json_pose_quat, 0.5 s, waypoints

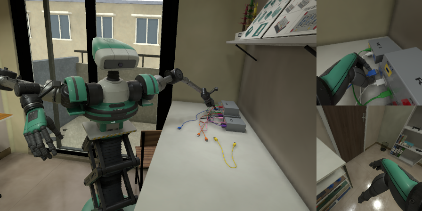R 416 -336 215, 15 44 -88, 94 -34 -1, 96, tips 15 -12 123, 21 106 124, 4 106 125, -13 107 122, -28 104 102. L -60 948 45, 36 45 -82, 78 -62 1, 6, tips 16 -31 124, 15 -61 126, 6 -44 66, -10 -42 59, -21 -41 53. Base. Camera 1141 -395 568, -81 51 -29, 52 85 5
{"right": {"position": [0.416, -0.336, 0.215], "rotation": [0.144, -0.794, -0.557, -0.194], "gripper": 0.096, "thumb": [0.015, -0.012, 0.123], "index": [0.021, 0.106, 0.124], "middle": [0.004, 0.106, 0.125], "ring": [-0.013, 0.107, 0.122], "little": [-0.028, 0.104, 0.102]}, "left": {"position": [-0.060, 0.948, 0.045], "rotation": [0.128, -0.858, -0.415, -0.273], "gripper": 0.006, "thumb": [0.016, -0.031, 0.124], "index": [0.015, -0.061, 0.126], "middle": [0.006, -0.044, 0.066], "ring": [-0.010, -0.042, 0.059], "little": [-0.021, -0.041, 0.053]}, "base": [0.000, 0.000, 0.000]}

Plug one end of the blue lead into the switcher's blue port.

{"right": {"position": [0.415, -0.337, 0.215], "rotation": [0.138, -0.795, -0.558, -0.194]}, "left": {"position": [-0.058, 0.951, 0.039], "rotation": [0.126, -0.864, -0.405, -0.271], "gripper": 0.000, "thumb": [0.016, -0.036, 0.123], "index": [0.016, -0.056, 0.125], "middle": [0.006, -0.044, 0.068], "little": [-0.021, -0.041, 0.054]}}
